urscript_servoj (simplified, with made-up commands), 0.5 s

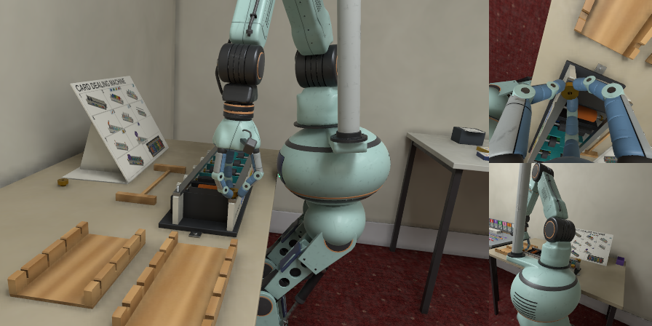R joints -67 33 114 -15 31 87, 150 422 100, 0 0 -100, 99 -12 0, 19, tips 0 -17 145, 15 4 145, -15 12 146. Torso joints 267. Base. Camera 61 1135 368, 9 -96 -28, -99 -12 7
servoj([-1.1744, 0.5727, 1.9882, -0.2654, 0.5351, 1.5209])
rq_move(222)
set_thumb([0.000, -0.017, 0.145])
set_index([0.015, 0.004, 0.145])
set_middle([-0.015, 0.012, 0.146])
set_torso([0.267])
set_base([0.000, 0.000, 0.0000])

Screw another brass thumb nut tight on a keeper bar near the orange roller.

servoj([-1.1744, 0.5735, 1.9867, -0.2638, 0.5368, 1.4753])
rq_move(233)
set_thumb([0.000, -0.018, 0.145])
set_index([0.015, 0.004, 0.144])
set_middle([-0.017, 0.012, 0.146])
